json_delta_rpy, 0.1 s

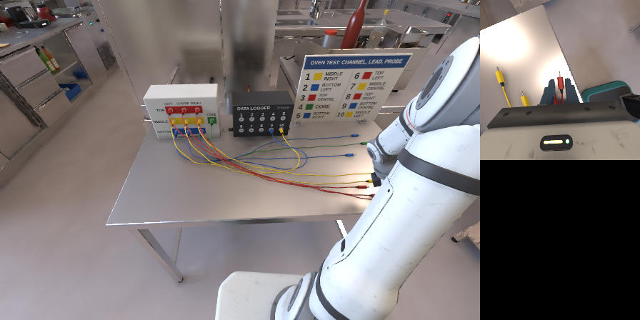R 399 -331 39, -10 -50 -86, -98 20 -1, 19. Base. Head 3 46. Camera 4 154 591, 70 4 -72, 5 -100 0

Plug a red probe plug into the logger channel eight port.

{"arm": {"position": {"x": -0.2, "y": -1.0, "z": -6.3}, "rotation": {"roll": 0.0, "pitch": 0.0, "yaw": 0.5}}}
